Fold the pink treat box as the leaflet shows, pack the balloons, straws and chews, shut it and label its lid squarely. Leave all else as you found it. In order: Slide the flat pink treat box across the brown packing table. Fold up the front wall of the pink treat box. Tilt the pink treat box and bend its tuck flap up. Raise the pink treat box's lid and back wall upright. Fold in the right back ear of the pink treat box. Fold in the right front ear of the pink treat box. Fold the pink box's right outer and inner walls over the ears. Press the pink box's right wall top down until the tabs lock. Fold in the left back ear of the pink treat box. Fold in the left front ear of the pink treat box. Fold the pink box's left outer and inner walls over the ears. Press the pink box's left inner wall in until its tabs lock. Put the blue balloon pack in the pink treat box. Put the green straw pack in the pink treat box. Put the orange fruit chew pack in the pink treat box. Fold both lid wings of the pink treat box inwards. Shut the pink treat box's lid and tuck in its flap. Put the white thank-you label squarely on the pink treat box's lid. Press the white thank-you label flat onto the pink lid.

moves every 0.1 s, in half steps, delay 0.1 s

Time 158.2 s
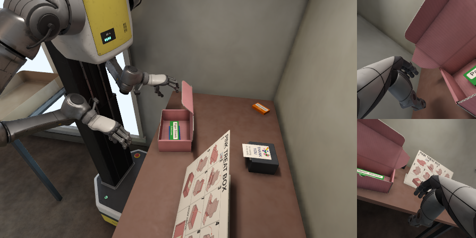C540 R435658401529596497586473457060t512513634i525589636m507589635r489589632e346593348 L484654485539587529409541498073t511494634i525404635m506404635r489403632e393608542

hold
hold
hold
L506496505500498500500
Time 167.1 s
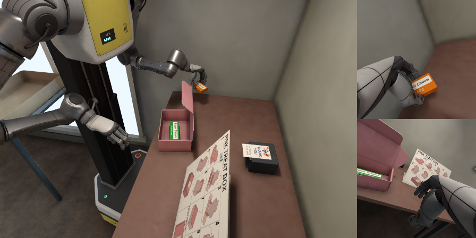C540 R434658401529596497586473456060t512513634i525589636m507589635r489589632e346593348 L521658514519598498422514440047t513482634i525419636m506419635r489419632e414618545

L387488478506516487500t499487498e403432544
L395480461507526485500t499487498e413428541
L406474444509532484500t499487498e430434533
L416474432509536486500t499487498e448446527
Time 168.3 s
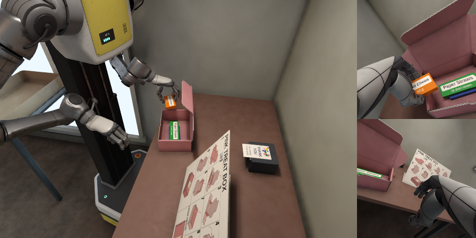C540 R434658401529596497586473456060t512513634i525589636m507589635r489589632e346593348 L485657467514599490402512486047t513482634i525419636m506419635r489419632e410618542

L518532398498528514500t499487498e625556464
L517526409498526512500t499487498e602542463
L513518438498518509500t499487498e570526473
L507510467499510504500t499487498e544514485
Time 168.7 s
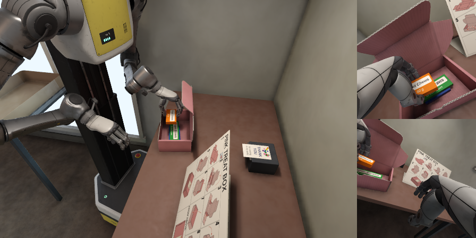C540 R435658401529596497586473456060t512513634i525589636m507589635r489589632e346593348 L488663447503599488400503504047t513482634i525419636m506419635r489419632e430627534

L502504488t499487498m501504499e525506498
L501500498t499487498
L500498503499500502500t499487498m500504499
Lt499487498
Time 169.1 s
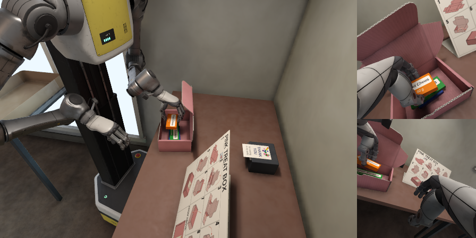C540 R434658401529596497586473456060t512513634i525589636m507589635r489589632e346593348 L489664444501599488400502507047t513482634i525419636m507419635r489418632e433628534

Lt499487498
L502500501t499487498
Lt498487498
L503500503t498487498
Lt498487498
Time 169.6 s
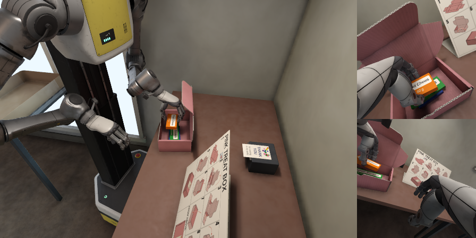C540 R434658401529596497586473456060t512513634i525589636m507589635r489589632e346593348 L489664444501599488400502507047t513482634i525419636m507419635r489419632e433628534

L502500504t498487498
Lt498487498
Lt498487498
Lt498487498
L504514501t498487498
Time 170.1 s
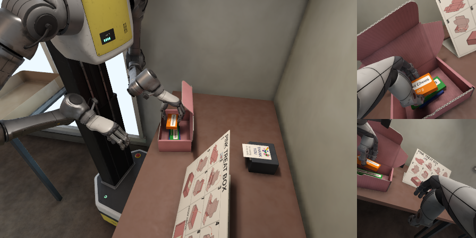C540 R434658401529596497586473456060t512513634i525589636m507589635r489589632e346593348 L489664445501599488400502507047t513482634i525419636m507419635r489419632e433628534

L509542502t498487498
L510558503t498487498
L506556502t498487498
L502544501t498487498
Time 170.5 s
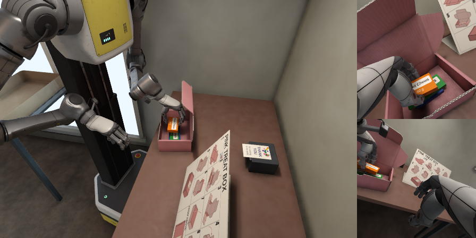C540 R434658401529596497586473456060t512513634i525589636m507589635r489589632e346593348 L490673445501599488400502507047t513482634i525419636m507419635r489419632e434628535

L502532501t498487499e509500505
L500520503t499494499i500504499m500502499r500501500
Lt500499500i500500501m500499500r500499500
Lt500500499i500499500
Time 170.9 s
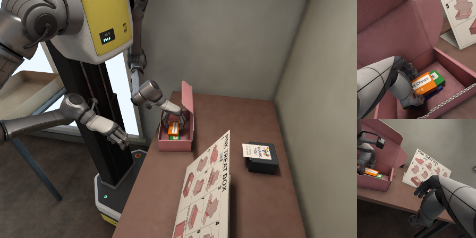C540 R434658401529596497586473456060t512513634i525589636m507589635r489589632e346593348 L491679445501599488400502507048t513483634i525419635m507419635r489418632e435628535

Lt500501500i500499500m500499500r500499500
Lm500499500r500499500
Lt500501500i500499500m500498500r500498500
Lt499504500i500495500m500495500r500495500
Lt499506500i500492500m500493500r500492500
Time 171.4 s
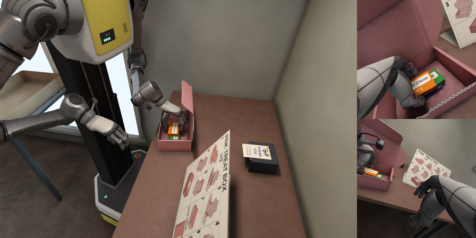C540 R434658401529596497586473456060t512513634i525589636m507589635r489589632e346593348 L490679445501599488400502507052t513485634i525417636m507416635r489416632e435628535

Lt499504500
Lt500501500
hold
Lt500499500
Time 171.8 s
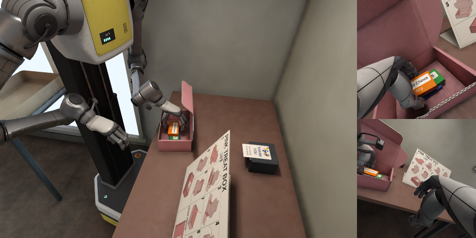C540 R434658401529596497586473456060t512513634i525589636m507589635r489589632e346593348 L491679445501599488400502507063t512489634i525410636m507410635r489409632e435628535

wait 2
L500456500
L497416500t500498500i500501500m500502500r500502500
L483418501t501495500i500504499m500505500r500505500e485498496
L469448503t501495500
